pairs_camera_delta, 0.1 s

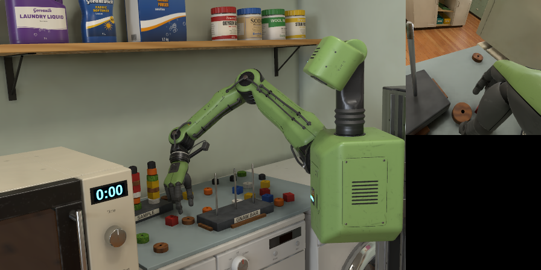R -54 219 1378, 24 97 8, -42 17 -89, 37, tips 15 11 124, 15 82 126, 6 44 74, -10 40 66. Base. Camera 508, -5 -98 -17

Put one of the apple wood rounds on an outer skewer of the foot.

position x=+5 y=+13 z=-1 grip=-7 thumb thumb_x=+0 thumb_y=+6 thumb_z=+0 index index_x=+0 index_y=-4 index_z=+0 middle middle_x=+0 middle_y=+0 middle_z=+0 ring ring_x=+0 ring_y=+0 ring_z=+0 | base forward=+0 left=+0 turn_left=+0.0
